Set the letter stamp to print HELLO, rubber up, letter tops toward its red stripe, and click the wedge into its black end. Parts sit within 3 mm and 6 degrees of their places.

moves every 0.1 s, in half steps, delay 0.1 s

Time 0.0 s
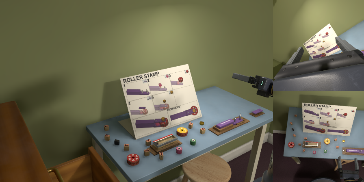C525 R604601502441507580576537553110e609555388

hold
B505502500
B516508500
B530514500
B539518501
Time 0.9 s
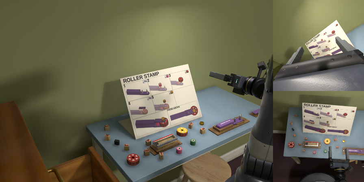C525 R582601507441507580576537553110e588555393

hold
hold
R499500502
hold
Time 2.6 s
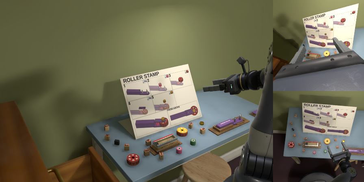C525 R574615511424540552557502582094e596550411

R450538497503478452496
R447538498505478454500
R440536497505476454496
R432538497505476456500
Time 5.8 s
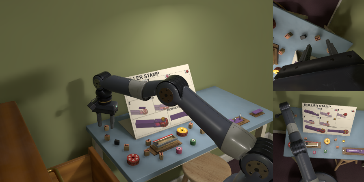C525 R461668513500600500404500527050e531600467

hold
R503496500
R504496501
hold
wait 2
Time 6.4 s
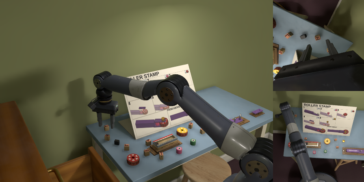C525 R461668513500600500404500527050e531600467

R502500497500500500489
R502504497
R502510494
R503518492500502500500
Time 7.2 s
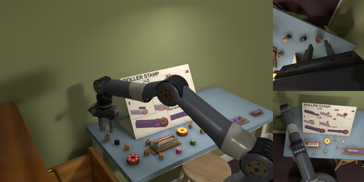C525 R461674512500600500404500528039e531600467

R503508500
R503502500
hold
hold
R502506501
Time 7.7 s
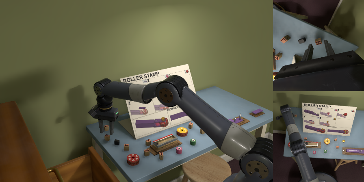C525 R461676512500600500404500528039e531601467

R502514501
R503520500
R503520500
R501518498
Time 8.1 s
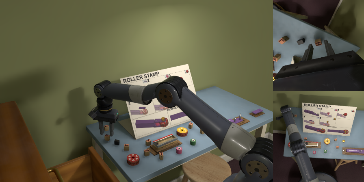C525 R461679512500600500404500528039e530602467

R501512498
hold
hold
R502498501500500500461
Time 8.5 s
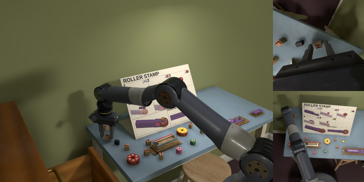C525 R461682512500600500404500528039e530603467

hold
hold
R503498500
hold
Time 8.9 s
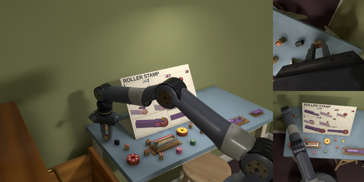C525 R461682512500600500404500528022e530603467

hold
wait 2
R503484500
R503466500
R508446499
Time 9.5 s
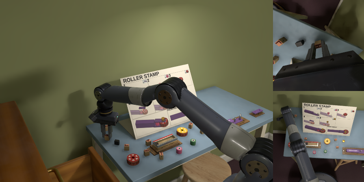C525 R461681512500600500404500528021e530602467

R518434499500504503500
R540428497502510507500
R561430495506516512500
R572450494513520520500
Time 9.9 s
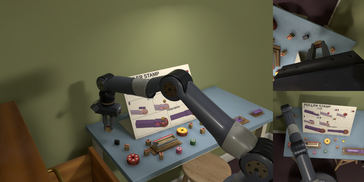C525 R465668512498600501405497532021e536591465

R576468492517520528500
R583482492521520533500
R592492491522524534500
R603498489517526528500
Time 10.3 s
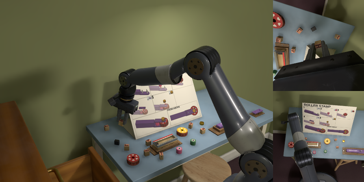C525 R479660511482598512412478542021e555568456

R611500488507528518500
R616500489494530501500
R610500489479528482500
R604504490469526472500
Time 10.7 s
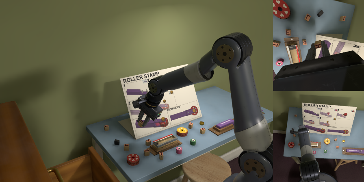C525 R505660508471592526429461558021e573557447

R602508491464526468500
R594516490467526471500
R586526492475522477500
R568528493485516486500
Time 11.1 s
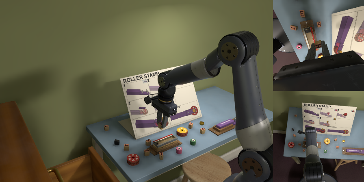C525 R527662506493600507438491578021e577556449

R541524495494510495500
R520514497497506498500
hold
hold
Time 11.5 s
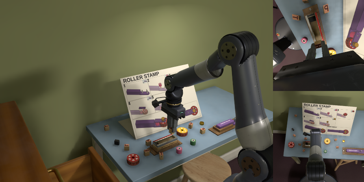C525 R536667505499600500445500583021e578557452

hold
hold
hold
R500500500
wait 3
R503504502502500501500
R504508505
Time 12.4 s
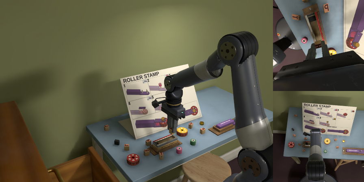C525 R537667505500600499445500584021e577557452

R502512504
R502516501
R503520500
R502520501
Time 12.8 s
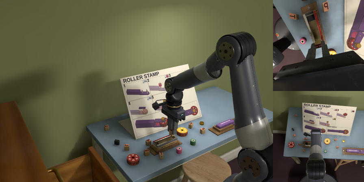C525 R537671506500600500445500584021e577558454

R502516501
R503514500
R503512500
R503510500
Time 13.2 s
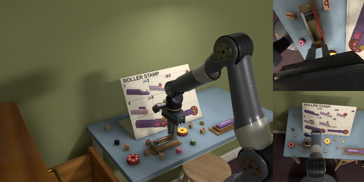C525 R537674506500600500445500584021e575559456

R502506501
R502504501
hold
hold
R501500498501500498512
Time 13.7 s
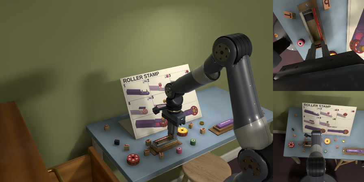C525 R537676506499600500445500584021e575560457

hold
hold
hold
R500492500
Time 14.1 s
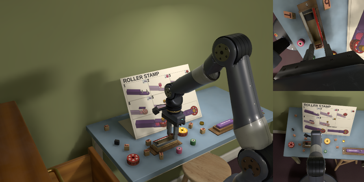C525 R537676506500600500445500584033e574560456

R500478500
R500462500500498500500
R498450496502494501500
R490450490505484504506
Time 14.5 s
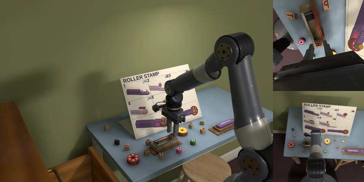C525 R537671506500600500445500583033e576558454

R482464484509472504500
R475482477515462506500
R469494472518454509500
R465498469521450508500
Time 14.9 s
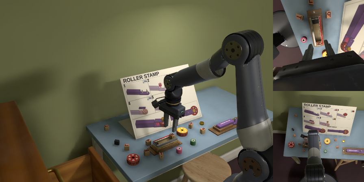C525 R533663503496600507429492570039e580555446

R465500469522448507500
R465500467519446504500
R462500467517446500500
R462498467518446493500
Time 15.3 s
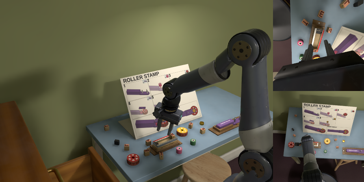C525 R526663497488597519411481540039e581553440

R462500467518446489500
R462502467520448487500
R464508468519450484500
R466520472519454484500
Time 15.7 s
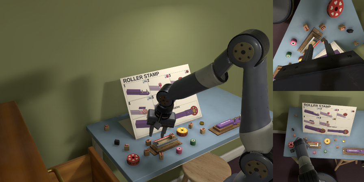C525 R517663488484595528401486493039e579553436

R468534479518460489500
R477542488513472492500
R485542496508482496500
R492534501504490498500
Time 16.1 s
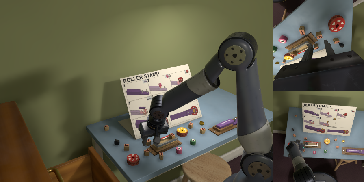C525 R509670484484592536407498463039e571555437

R496522505
R499510504
hold
R502500501
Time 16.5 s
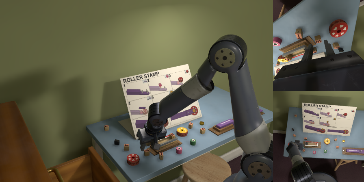C525 R508676484484592537409500459039e566557439

hold
hold
R500506503
R498512506
R497518508500502500500
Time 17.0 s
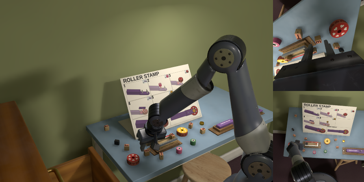C525 R508677484484592537409500459039e566558439

R495520506
R495514506
R499510504
R500504503
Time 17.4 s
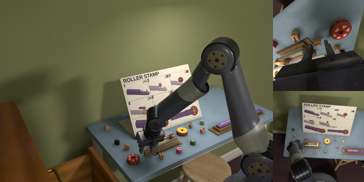C525 R507681486484592537408500460039e562560441

hold
hold
R502498501500500500461
hold
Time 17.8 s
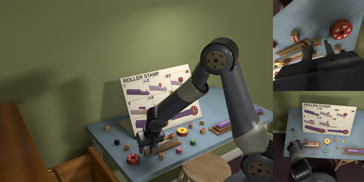C525 R507681486484592537408500460038e561560442

hold
R501500498
hold
hold
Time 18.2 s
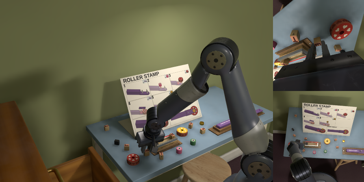C525 R506681486484592537408500460021e561560442

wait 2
R502488501
R503476500500498500500
R505470504500490500500
R508472506498482499500
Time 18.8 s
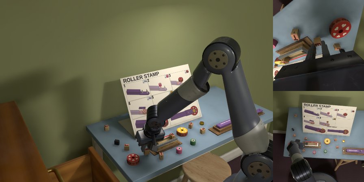C525 R507679486484592537409500460021e563559441

R511470508497474498500
R516470509495468496500
R519470512495462496500
R519472514496458495500
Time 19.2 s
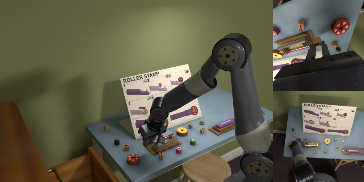C525 R509672488479593531418501443021e570556440

R522476514498456496500
R524476515498454496500
R525478516500452497500
R525480516500450497500
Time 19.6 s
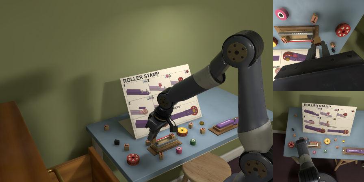C525 R513667491474594523437502423021e578554440

R527484517498448499500
R528486519497446500500
R528492519499448502500
R527496517500446503500
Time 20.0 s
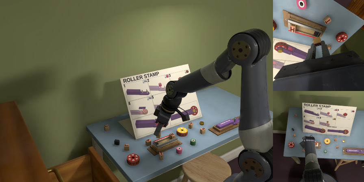C525 R520663495468594510475502403021e582553442

R527498517498448503500
R528502516498448503500
R525506516498450506500
R525508513498452506500
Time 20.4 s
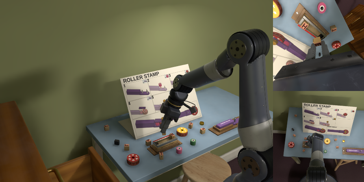C525 R526663499465594495514500401021e583554448

R522508514498456506500
R519510512496462505500
R514508508498470503500
R511506506500478503500
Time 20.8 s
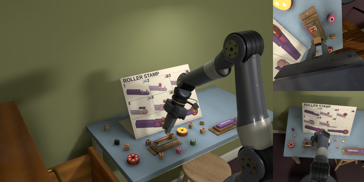C525 R530664502465592484543500410021e582557455

R508504503500488503500
R503502500500496500500
hold
R500498500
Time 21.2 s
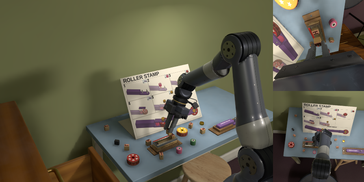C525 R532666503466591478555500416021e581558458

hold
R503502500
R506506499
R504512498
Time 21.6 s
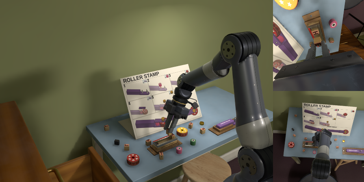C525 R532666503467592478555500416021e581558458

R501516498
R500518500500498500500
R502520501
R503518500
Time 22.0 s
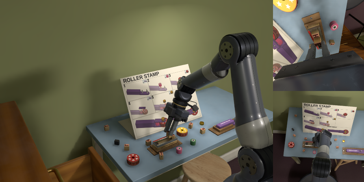C525 R532670503467592478555500417021e581559460

R503514500
R504512501
R504510501
R503506500
